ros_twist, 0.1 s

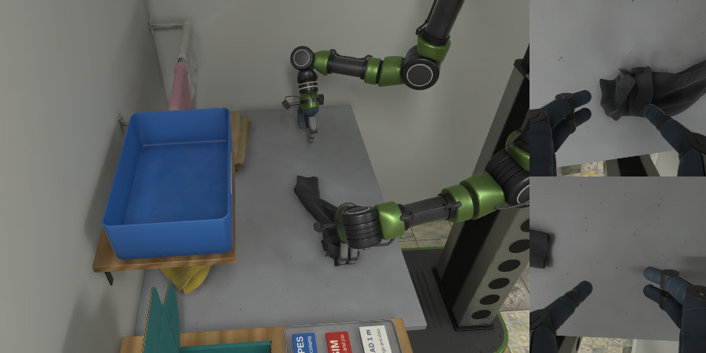R 433 -299 92, 0 0 -100, 17 -99 0, 60, tips 0 -39 145, 12 38 147, -12 37 146. L 394 159 71, 0 -21 -98, 0 -98 21, 61, tips 0 40 146, 12 -39 147, -12 -39 147. Base. Camera 599 876 1001, -1 -73 -68, -100 4 -3

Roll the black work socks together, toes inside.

right_twist: {linear: {x: 0.000, y: 0.000, z: 0.000}, angular: {x: 0.00, y: 0.00, z: 0.00}}
right_gripper: {position: 0.060}
right_thumb: {thumb_x: 0.000, thumb_y: 0.000, thumb_z: 0.000}
right_index: {index_x: 0.000, index_y: 0.000, index_z: 0.000}
right_middle: {middle_x: 0.000, middle_y: 0.000, middle_z: 0.000}
left_twist: {linear: {x: 0.002, y: 0.035, z: -0.005}, angular: {x: -0.30, y: -0.02, z: 0.00}}
left_gripper: {position: 0.066}
left_thumb: {thumb_x: 0.000, thumb_y: 0.017, thumb_z: 0.000}
left_index: {index_x: 0.000, index_y: -0.013, index_z: 0.000}
left_middle: {middle_x: 0.000, middle_y: 0.000, middle_z: 0.000}
cmd_vel: {linear: {x: 0.000, y: 0.000}, angular: {z: 0.00}}
